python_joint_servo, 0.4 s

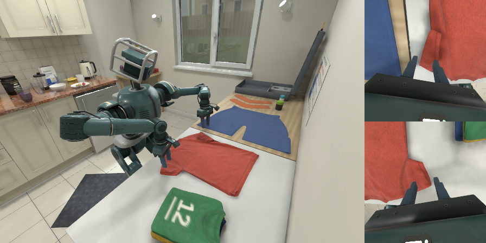R joints 127 47 -125 127 -78 67 57, 371 -173 891, 9 5 -99, 26 -97 -2, 43. L joints 74 64 -64 129 -92 98 49, 368 241 892, 10 -5 -99, -23 -97 2, 40. Torso joints 289. Base. Camera 797 -615 1460, -51 70 -49, 82 57 -3
right.servo_j([2.219, 0.817, -2.181, 2.218, -1.353, 1.165, 0.987])
right.gripper.move(0.043)
left.servo_j([1.285, 1.125, -1.119, 2.243, -1.611, 1.711, 0.846])
left.gripper.move(0.040)
torso.move(0.289)
base.move(0.000, 0.000, 0.000)

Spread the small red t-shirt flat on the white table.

right.servo_j([2.171, 0.793, -2.216, 2.214, -1.350, 1.180, 1.198])
left.servo_j([1.243, 1.110, -1.159, 2.239, -1.626, 1.741, 1.070])
